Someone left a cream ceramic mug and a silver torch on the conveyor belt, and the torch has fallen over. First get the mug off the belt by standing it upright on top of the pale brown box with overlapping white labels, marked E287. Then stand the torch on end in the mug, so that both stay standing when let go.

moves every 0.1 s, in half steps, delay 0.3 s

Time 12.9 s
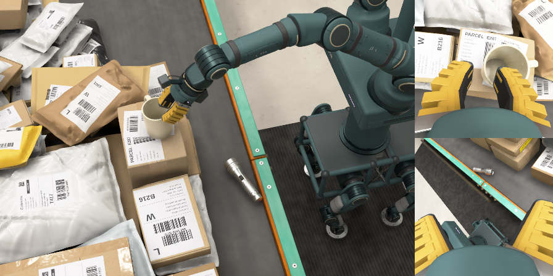C556 R522800601488567427416531543087e609763660 L468818490439578487480501598030e574789532

L567588502494536483503
L559596501494536483500e512494481
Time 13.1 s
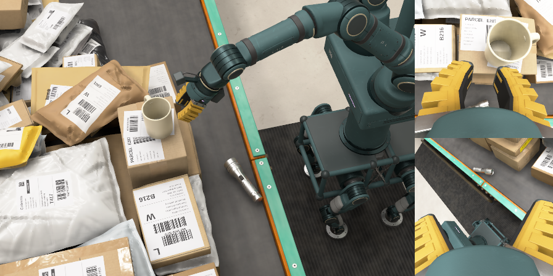C556 R523799601487567427415531543087e609763660 L481821491442581493495505600030e586778531

L555600502496538481505
L549598503495536480500
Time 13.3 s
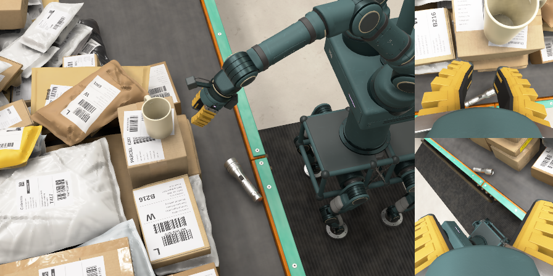C556 R522800600488567427415531543087e609763660 L489829491447585499508507599030e590775529

L549602503495536480507
L546598503494536483500
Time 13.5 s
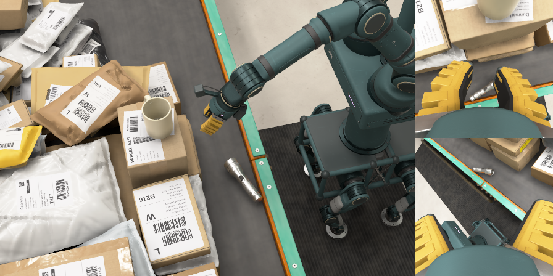C556 R522799600487567427415531543087e609763660 L495839491452588504521508597030e590775527

L546600503494536483500
L543600502494536483500
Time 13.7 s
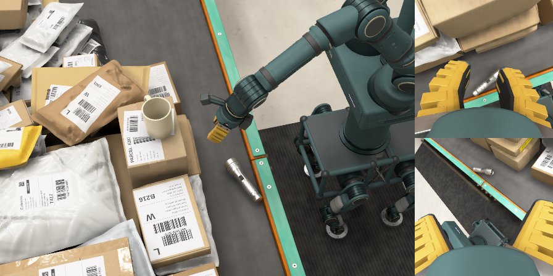C556 R522800600487567427415531543087e609763660 L500849491459591508535508593039e589776525

L542604503494536483500
L537604503494534483500
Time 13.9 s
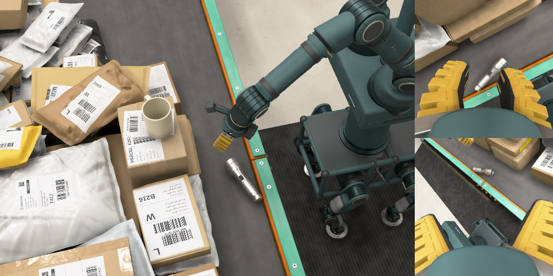C556 R522800601487567427415531543087e609763660 L504857492465593510544507589039e588777524

L533606504495534484500
L524600504496528486500
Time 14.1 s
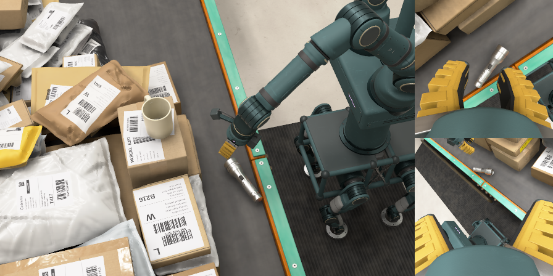C556 R522800601487567427415531543087e609763660 L509870492474596513559506581039e585781521

L515590505498520489500
L508570505499510494500
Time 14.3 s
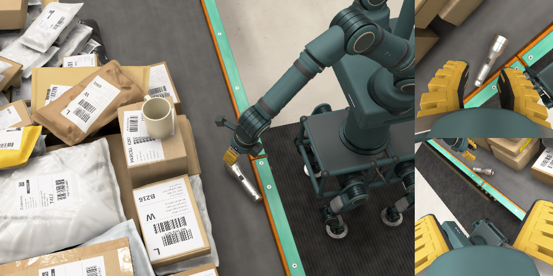C556 R522799601487567427415531543087e609763660 L513881492481597513568503573039e581786520

L503546501
L501522502
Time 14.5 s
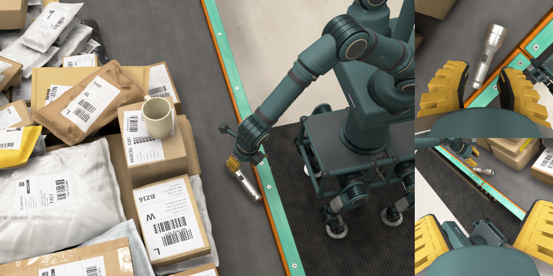C556 R522800600487567427416531543087e609763660 L515892493487598514575500566039e576790518

hold
hold
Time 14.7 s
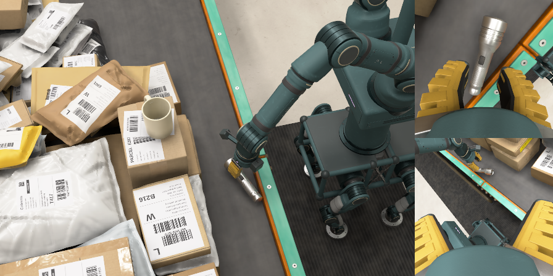C556 R522800600487567427416531543087e609763660 L516898493489598514577499564039e574793518

hold
L500516500500504500500
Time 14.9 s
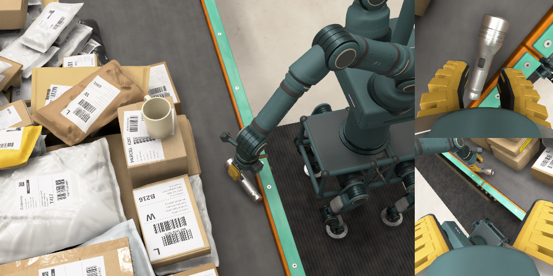C556 R522800600487567427415531543087e609763660 L516900493489598514577500564039e574794518

L499532498498508501500
L499546498498508501500
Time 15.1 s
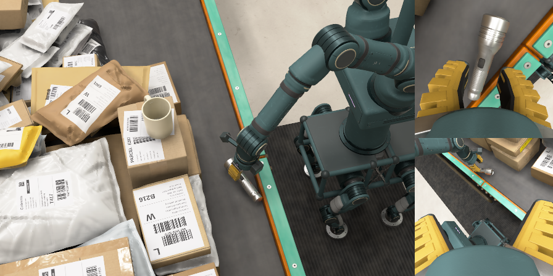C556 R522800601487567427415531543087e609763660 L516900493489598514577500564039e574794518

L497550499500506500500
L500546500
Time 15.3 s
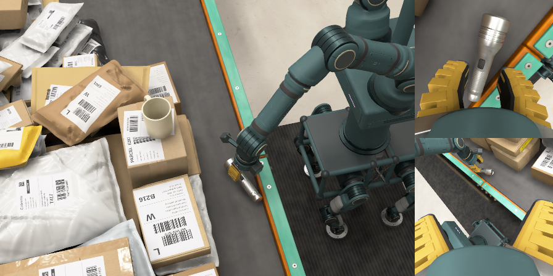C556 R522799601487567427415531543087e609763660 L516902493489598514578500562039e574794517

L501536497
L501528490
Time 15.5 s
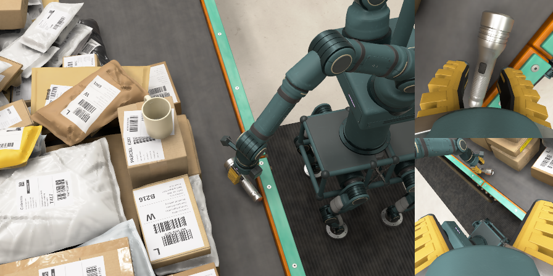C556 R522800601487567427415531543087e609763660 L516909493490599514580500560039e571799516

L501522483
L503516475
